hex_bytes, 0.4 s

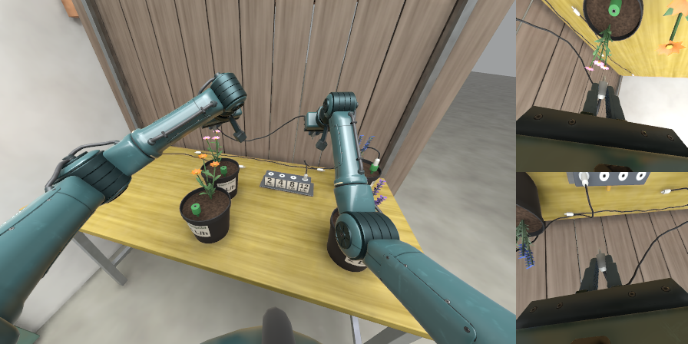R 207 243 603, 3 64 77, -100 0 3, 14. L -143 195 545, -39 58 71, -85 7 -52, 14. Base. Camera 547, 0 57 82, 100 0 0

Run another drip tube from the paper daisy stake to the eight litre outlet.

80E80280F800800800FFF8077F6805800800800FFF800800800
